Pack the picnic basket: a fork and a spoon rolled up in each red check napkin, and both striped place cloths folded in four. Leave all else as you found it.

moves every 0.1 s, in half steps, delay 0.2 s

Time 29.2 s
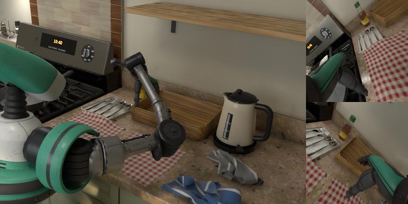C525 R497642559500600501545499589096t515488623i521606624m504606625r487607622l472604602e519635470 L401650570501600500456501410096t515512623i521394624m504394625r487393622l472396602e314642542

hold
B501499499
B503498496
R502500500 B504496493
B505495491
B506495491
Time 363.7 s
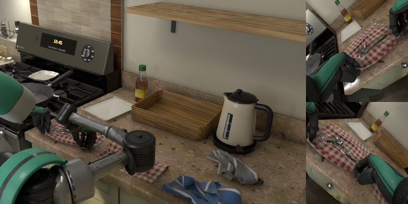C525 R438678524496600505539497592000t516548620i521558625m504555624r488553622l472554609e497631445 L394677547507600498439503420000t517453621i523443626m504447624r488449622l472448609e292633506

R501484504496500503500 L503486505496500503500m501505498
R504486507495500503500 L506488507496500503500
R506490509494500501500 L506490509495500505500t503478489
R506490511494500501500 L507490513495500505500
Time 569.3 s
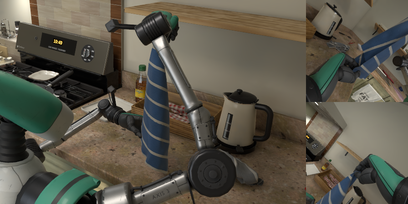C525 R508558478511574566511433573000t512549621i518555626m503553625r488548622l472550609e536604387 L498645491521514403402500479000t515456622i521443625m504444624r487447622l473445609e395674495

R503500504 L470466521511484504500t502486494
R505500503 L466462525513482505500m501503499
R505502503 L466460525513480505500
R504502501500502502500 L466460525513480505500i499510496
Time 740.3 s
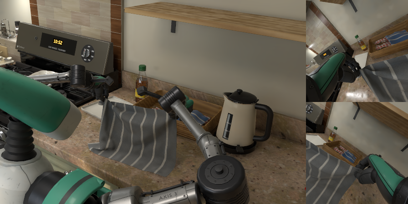C525 R525631501500592538537464586000t515549621i521557626m504556625r487551622l472553609e542607380 L459636544513594530480532407000t514453621i522442625m504445623r487447622l473445610e362616508

R513522522 L513524524496502501500
R513522524498500500500 L513522524496502501500
R515522523498500500500 L515520523496502501500
R517520523496500501500 L515520523498504500500
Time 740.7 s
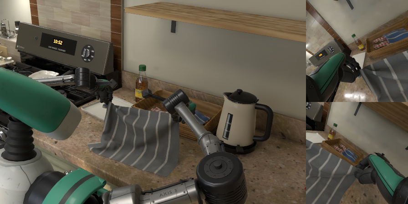C525 R528636506499593536537467587000t515549621i521557626m504556625r487551622l472553609e542608384 L462641549513595527478530407000t514453621i522442625m504445623r487447622l473445610e364619509

R517520523496500503500 L515520523498504500500
R515522525 L513522524496502501500
R515522525498500500500 L515520523496502501500e515502503
R515520523496500501500 L515520525498504498500e511500502
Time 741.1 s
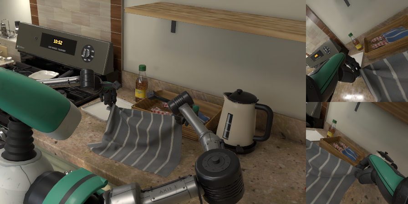C525 R532641511497594534537469588000t515549621i521557626m504556625r487551622l472553609e542609389 L465646554513596525476527407000t514453621i522442625m504445623r487447622l473445610e367620510

R515520523496502501500 L515520525498504498500
R515522523496502501500 L515522523496502501500
R515520523496500501500 L515520523496502501500
R515520523 L513518524496504501500
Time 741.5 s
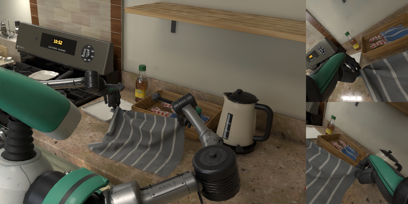C525 R535646516496595531538472588000t515549621i521557626m504556625r487551622l472553609e541610394 L469651559514597522473525407000t514453621i522442625m504445623r487447622l473445610e370621511

R515516523498500500500 L515516521
R515514521496500501500 L512514520498502500500
R515512521496500501500 L512512520496502501500
R513512522496500503500e490500522 L512510520496504501500
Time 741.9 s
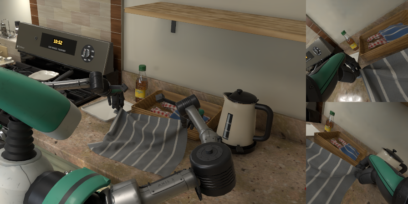C525 R538650521495596529538475589000t515549621i521557626m504556625r487551622l472553609e540612399 L472655564513597519471522407000t514453621i522442625m504445623r487447622l473445610e374623512

R512510520 L512510520496504501500
R512508518498502500500 L510510518
R510506516498500500500 L509504514498502500500
R508504511498500500500 L506504509
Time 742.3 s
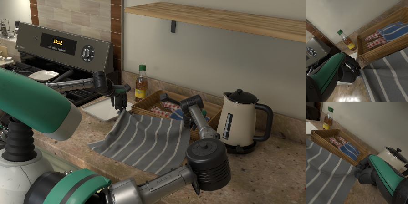C525 R541653526494596526538478590000t515549621i521557626m504556625r487551622l472553609e539612405 L474657568513598515469518407000t514453621i522442625m504445623r487447622l473445610e378625512

R506502507498500500500 L505502505
L501502504500500500500
hold
hold
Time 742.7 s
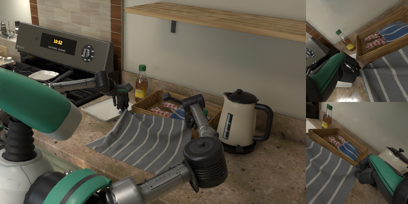C525 R543654528493597525538480590000t515549621i521557626m504556625r487551622l472553609e538613408 L476658570512598514468518407000t514453621i522442625m504445623r487447622l473445610e380625512

hold
hold
hold
hold
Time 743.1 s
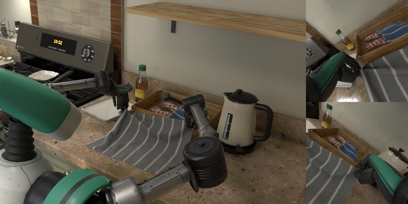C525 R543654528493597525538480590000t515549621i521557626m504556625r487551622l472553609e538613408 L476658570512598514468518407000t514453621i522442625m504445623r487447622l473445610e380625512

hold
Re502508500
Re506526501 Le498494498
R498500500e509540502
Re507542505
Re506544507
Re505546503
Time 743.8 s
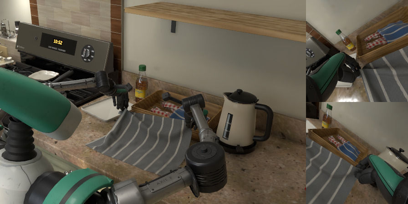C525 R543653528493597525538479590000t515549621i521557626m504556625r487551622l472553609e539618408 L476658570513598514468518407000t514453621i522442625m504445623r487447622l473445610e380624512

Re502546508
R498500500e499548506
Re496544511 L500498498
R497500496500500498500 L499500496
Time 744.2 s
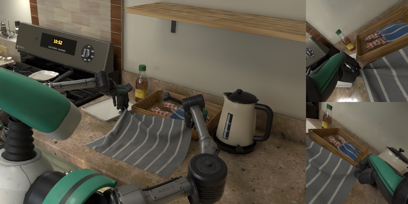C525 R543654528493597525539480590000t515549621i521557626m504556625r487551622l472553609e540628410 L476659570512598514468517407000t514453621i522442625m504445623r487447622l473445610e380624512

R497500495502500498500 L497500495
R496500491 L494500489502502500500
R493500485504500497500 L492500483504502499500
R490500480504500497500 L492502479505502497500
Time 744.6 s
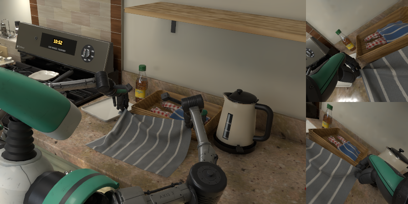C525 R542654527494597525538479590000t515549621i521557626m504556625r487551622l472553609e540633410 L476659570512598514468518407000t514453621i522442625m504445623r487447622l473445610e380624512

R489502476505500497500 L489504476505502497500
R487502474505500497500 L487504474506504499500
R487502474505500497500 L487504474506504499500
R487502474505500497500 L488502474505502497500
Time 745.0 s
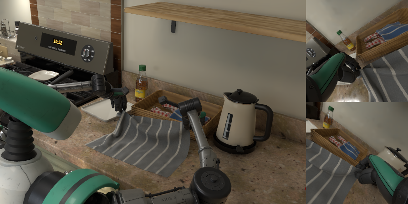C525 R541654524496596528538475589000t515549621i521557626m504556625r487551622l472553609e542634405 L474659566514597518467522408000t514453621i522442625m504445623r487447622l473445610e375625512

R486500472507500496500 L488500474507500496500
R486500470507500496500 L487500474508500498500
R485500468507500496500 L486500472508500498500e474496495
R484500471507500496500 L486500472507500496500
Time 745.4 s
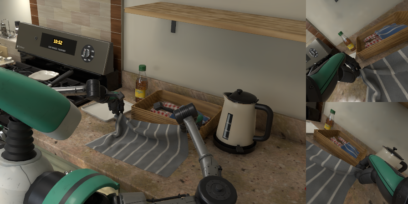C525 R538654518499594533538470588000t515549621i521557626m504556625r487551622l472553609e544636398 L471660561517596522466527410000t514453621i522442625m504445623r487447622l473445610e370626512

R484500471510500498500 L488500472509500496500
R486502470510500498500 L487502474510500498500
R486504470507498496500 L487502474508500498500
R484506473507498496500 L486504472507500496500
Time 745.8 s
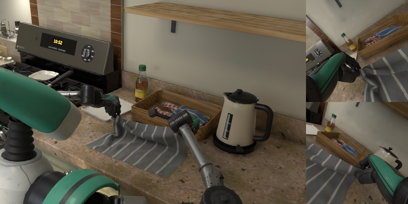C525 R535654512502592539537463585000t515549621i521557626m504556625r487551622l472553609e545637391 L468660555519594529466534412000t514453621i522442625m504445623r487447622l473445610e365626511

R484508473509500496500 L486506472509500496500
R484512473509500496500 L484510473509500496500
R486514472509500496500 L486510472509500496500
R484514473510500498500 L487510474509500496500
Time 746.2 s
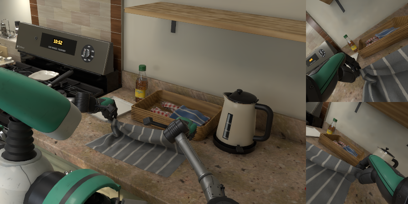C525 R532656506504589545535456583000t515549621i521557626m504556625r487551622l472553609e546639383 L465661550521591535467540415000t514453621i522442625m504445623r487447622l473445610e360628510

R485512475510500498500 L487510474510500498500
R487514476507500496500 L487512474508500498500e483502495
R489514476507500496500 L487512474507500496500
R490516480505500497500 L487510478505500497500
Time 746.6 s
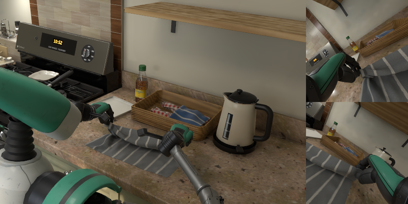C525 R528658501507585552534449579000t515549621i521557626m504556625r487551622l472553609e546641376 L462663544524588542469547418000t514453621i522442625m504445623r487447622l473445610e357630509

R490518482504500499500 L490512482504500499500
R489518486504500499500 L493512485504500499500
R491518487504500499500 L493514485504500499500
R492518489 L493514487
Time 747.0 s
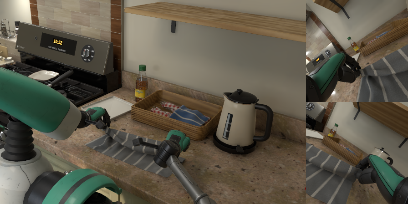C525 R526662497509583555533445577000t515549621i521557626m504556625r487551622l472553609e546642371 L460665540525585546469552420000t514453621i522442625m504445623r487447622l473445610e354631508

R494518489502500500500 L493514487502500500500
R490518490502498498500e494528489 L491512487502500500500
R490518490504498497500e487554486 L491512486504500499500
R488516490e482574490 L493514487
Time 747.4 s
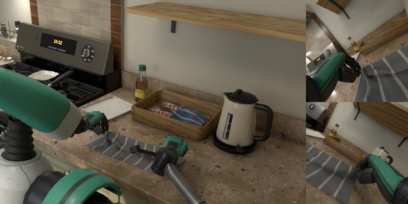C525 R525666494509582557533443576000t515549621i521557626m504556625r487551622l472553609e545643369 L458668537526584547470554421000t514453621i522442625m504445623r487447622l473445610e353633507

R492516489e474582491 L496512489
R498516490e476564491 L496510491498500500500
R500516492498502500500e484534491 L494508491
R496514493496502503500e491516496 L494510493496500501500
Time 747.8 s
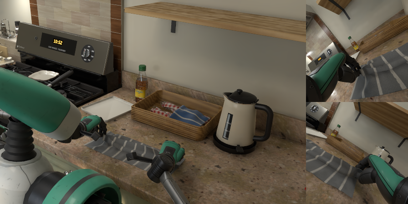C525 R522669492509581558531442575000t515549621i521557626m504556625r487551622l472553609e541657367 L457671535526583549470555422000t514453621i522442625m504445623r487447622l473445610e352634507

R494512493496500503500e495510497 L494508493496500501500
R495512495496500501500e497508496 L495510495496500501500
R497510495496500501500e498504498 L497508495496500503500
R497506496
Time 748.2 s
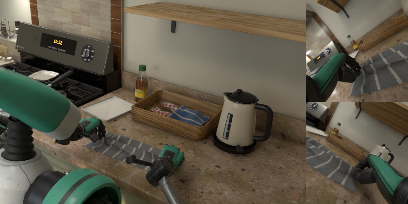C525 R522673490509582557533444576000t515549621i521557626m504556625r487551622l472553609e539663365 L456673533526584547470553421000t514453621i522442625m504445623r487447622l473445610e352635507

R499506496 L499502496498500500500
hold
hold
hold
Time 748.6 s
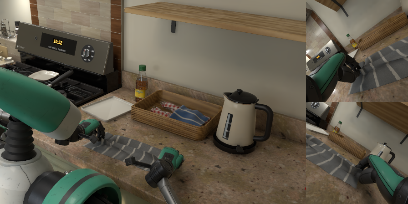C525 R522674490508583555533446577000t515549621i521557626m504556625r487551622l472553609e538663365 L455674532525585546469552420000t514453621i522442625m504445623r487447622l473445610e352635507

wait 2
L498500498
R496498499 L498500498502498500500
R490496500504498499500e478546501 L497500496504494499500
R491498498505498497500e447592499 L495500495504492499500
R495502497505498497500e423612502 L494500493506490499500
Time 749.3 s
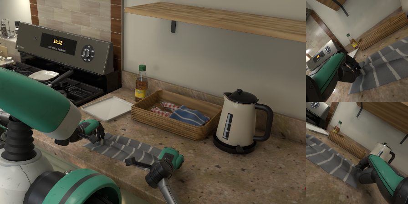C525 R521674490508583555533446577000t515549621i521557626m504556625r487551622l472553609e538663365 L455675532525585546470552420000t514453621i522442625m504445623r487447622l473445610e351635507

R501500494505500497500e407610507 L494498491506490499500
R501500494506502499500e398600513 L494500491506490499500
R499502494508502498500e397584515 L494500493506490499500
R497500495507502496500e405566515 L494500493506488499500
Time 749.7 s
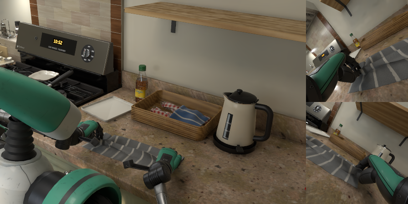C525 R520674489509581558531442575000t515549621i521557626m504556625r487551622l472553609e524684365 L454675531523583551476555420000t514453621i522442625m504445623r487447622l473445610e354636508

R498502492505502497500e417548515 L493500493506488499500
R499500494505500497500e437532509 L494498493506490499500
R497500496505500497500e456520503 L494500493506492499500
R497500496e473510499 L497502495504494499500
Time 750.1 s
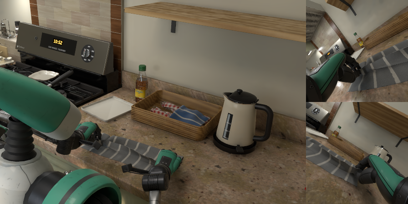C525 R520675487511578562531438572000t515548621i521557626m504556625r487551622l472553609e504699369 L452675529519581556483559421000t514453621i522442625m504445623r487447622l473445610e358637509

R497500496502500500500e485504497 L498500498502494500500
hold
hold
hold
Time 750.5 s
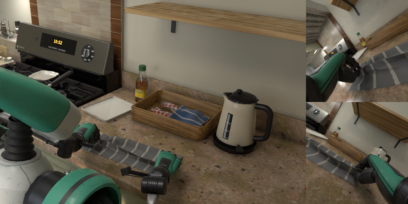C525 R520675487512576563530436571000t515548621i521557626m504556625r487551622l472553609e497701369 L451675529517579559488561422000t514453621i522442625m504445623r487447622l473445610e360638510

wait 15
Lm500501500
Rt503513494i499487495m500495498r500502500l500502500e508498498 L500500498500502500500t502494498i498508498m500500501r500498500l500498500
R502498500t501499500i500495498m500499500r500505500l500505500e518494496 L500498498t501505501i499502499m500497501r500495500l499495500
R502498500498500500500t501486503i500503500m500505501r500507499l500508500e522492496 L500498498500502500500t501513503i499497500m500494502r500492500l499492500
Rt501487503i500501499m500502500r500505500l500505500e522490496 Li500498500m500496501r500495500l500495500
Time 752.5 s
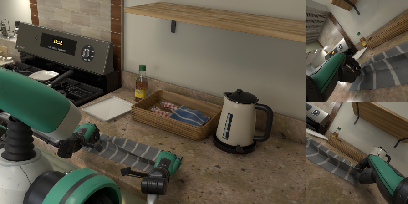C525 R520675487512576564530436571000t515548621i521557626m504556625r487551622l472553609e498701369 L451675529517579559487561422000t514454621i522442625m504445624r487447622l473445610e360638510

R500498498498500500500t501482502i500507499m500508500r500509500l500507500e519490494 L500498498498502500500t501514502i500493501m500494501r500493500l500493500
R500498498498500500500t500494501i500502500m500502500r500503500l500503500e519490494 Lt500505500i500497500m500498500r500497500l500497500
R500498498t500493500i500507500m500506500r500507500l500507500e521488494 L498498500500502500500t500507500i500493500m500493500r500493500l500493500
R502500498498500500500t500498500i500503500m500503500r500503500l500504500e521488494 L498498500500502500500t500501500i500498500m500498500r500498500l500498500
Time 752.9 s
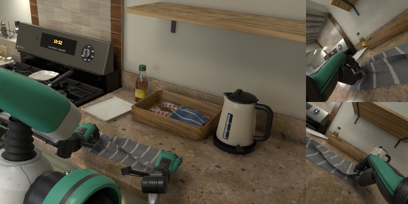C525 R520675486512577563530437572010t515534624i521559625m504560625r487559621l472561609e502699367 L451675528518579558486561422012t515467624i521440625m504439625r487439622l473437610e360638509

R502498498498500502500t500493500i500508500m500508500r500508500l500508500e522488496 L500498498498502500500t500506500i500494500m500494500r500494500l500494500
R502498498496500503500t500498500i500502500m500502500r500503500l500503500e520488496 L499498496498504500500t500502500i500498500m500498500r500498500l500498500
R505498493494502501500t500495500i500505500m500505500r500506500l500506500e516490499 L495496495496506501500t500506500i500495500m500495500r500494500l500495500
R506496489494504501500t500498500i500502500m500502500r500502500l500502500e512492500 L492494491494506501500t500502500i500498500m500498500r500498500l500498500
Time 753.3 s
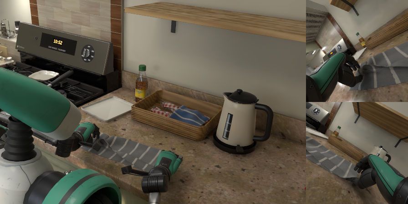C525 R520675486511578562531438572023t515528624i521566625m504566625r487566621l472568609e507697366 L451674528518580558485560421023t515472624i521434625m504434625r487434622l472432610e359638509

R507496486493504504500t500496500i500504500m500504500r500504500l500504500e516492497 L490496490492508502500t500504500i500496500m500496500r500496500l500496500
R509498486491504504500r500502500e522486496 L490494490492510502500t500502500i500498500m500498500r500498500
R509496486491504504500t500497500i500503500m500503500r500503500l500503500e525482495 L492494489492510502500t500503500i500497500m500497500r500497500l500497500
R509496484491504504500t500497500r500502500e525482495 L491494487492508502500
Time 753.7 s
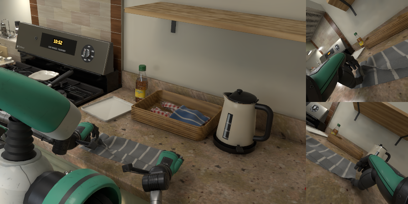C525 R521674484511581558534442574032t515523624i521570625m504570625r487571621l472573609e510695366 L450674526520582553481557420032t515477624i521430625m504430625r487429622l473427610e354636508

R509494486491504504500i500502500m500502500r500502500l500502500e522486499 L492492489492508502500t500502500i500498500m500498500r500498500l500498500
R508490488491504504500t500498500i500502500m500502500r500502500e522488508 L494488493491510504500t500502500i500498500m500498500l500498500
R507478494489504504500e536476517 L496478501489512504500
R506470499487502505500t500499500l500501500e550462526 L499470504488514502500t500502500r500499500
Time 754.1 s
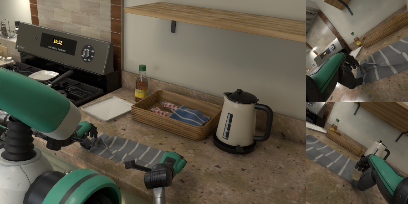C525 R523674481510585552538448577038t515520624i521573625m504573625r487574622l472576609e515691365 L448673524522585547474552418038t515479624i521427625m504427625r487426622l473424610e349635505

R507460505487500507500e549462541 L502462508486516503500m500499500
R506456507485500507500t500499500i500501500m500501500r500501500l500501500e540470553 L504458509485516505500i500499500r500499500l500499500
R506454509485500507500e533472561 L505454513485516505500
R506452509487500507500t500499500l500501500e529472559 L507456513485518505500t501501500i500499500m500499500r500499500
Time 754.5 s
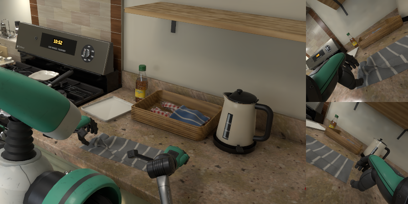C525 R525668480507589545541456580041t515519624i521575625m504575625r487575622l472577609e524685370 L448667524524590537465544417041t514481624i521425625m504425625r487425622l473423610e343632502

R506456507487500507500e524472558 L505458513484516503500
R503458505487500505500 L504458511486514503500
R503468504491500504500 L504468507490512502500
R503478504495500503500e516474517 L503480504494508501500
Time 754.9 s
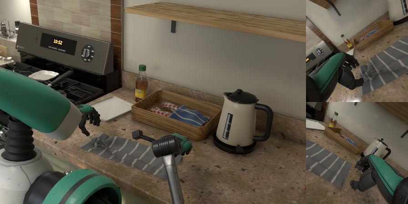C525 R526658481502593536543467584042t515518624i521576625m504576625r487576622l472578609e530679383 L449658526524594523453532418043t515482624i521424625m504424625r487424622l473422610e340628500

Re511482504 L502490502
R500496500
R500498498500500500500
hold
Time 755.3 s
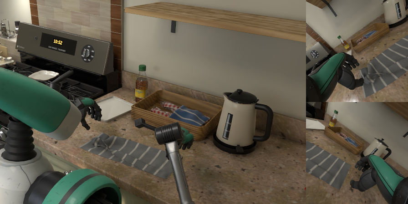C525 R526653482500595531544472586043t515518624i521576625m504576625r487576622l472578609e533674388 L450653527524596517448528419043t515482624i521424625m504424625r487424622l473422610e340627500

hold
R500500500
hold
L498500500
R500502500
hold
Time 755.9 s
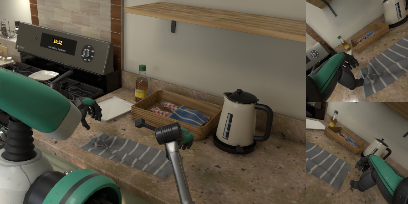C525 R526653482500595531544472586043t515518624i521576625m504576625r487576622l472578609e533674388 L450653527524596517448528419043t515482624i521424625m504424625r487424622l473422610e340627500

R500500500 L500500500
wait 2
L500502500498504502500t500501500i500499500r500499500l500499500
L502504502497510505500t500502500m500499500r500498500l500498500
L503506505495518507500i500499500
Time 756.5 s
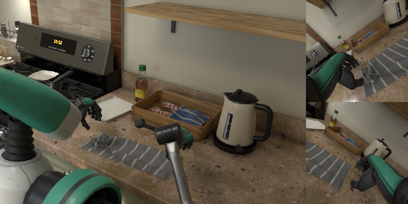C525 R526654482500595531544472586043t515518624i521576625m504576625r487576622l472578609e533674387 L450653527524596517448528419043t515482624i521424625m504424625r487424622l473422610e340627500

L504510507494524509500t500502500i500498500m500498500r501498500l500498500
L504512507494528511500
L504512507495530513500t500502500i500498500m500498500r500498500l500498500
L504512509493532514500e509494506
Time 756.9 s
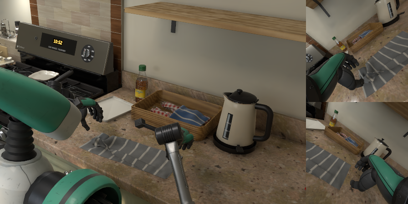C525 R526654482500595531544472586043t515518624i521576625m504576625r487576622l472578609e533674387 L450655528520597511437522425046t515484624i521423625m504423625r487422622l473420610e340627500

L506512509493532514500t500502500i500498500m500498500r500498500l500498500e512492508
L506512507492530512500
L504514507492530512500t500502500i500498500m500498500r500498500l500498500
L504514507493530514500
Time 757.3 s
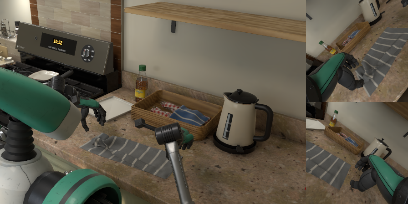C525 R526654482500595531544472586043t515518624i521576625m504576625r487576622l472578609e533674387 L451658529512599503420511441050t515486624i521421625m504421626r487420622l473418610e342626501

L506514507493530514500t500502500i500498500m500498500
L506514507494530511500r500499500
L504516507494526511500
L501516504495518507500
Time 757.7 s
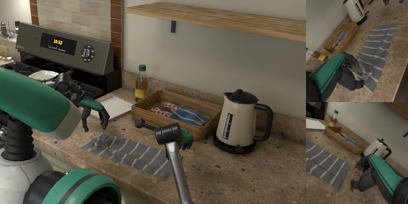C525 R526654482500595531544472586043t515518624i521576625m504576625r487576622l472578609e533674387 L452661531502600496408500460054t515488624i521419625m504419625r487418622l473416610e347626504

L498518500499510504500
L496520499500504502500
L496522499
L496522499
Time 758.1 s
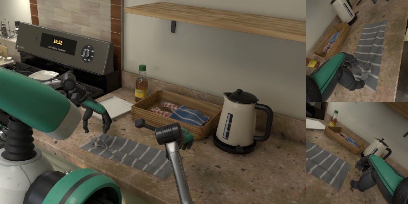C525 R526654482500595531544472586043t515518624i521576625m504576625r487576622l472578609e533674387 L452665532495600493404493474056t515489624i521418625m504418625r487418622l473416610e350627506

L497522496
L495520497
L493518497
L491512498
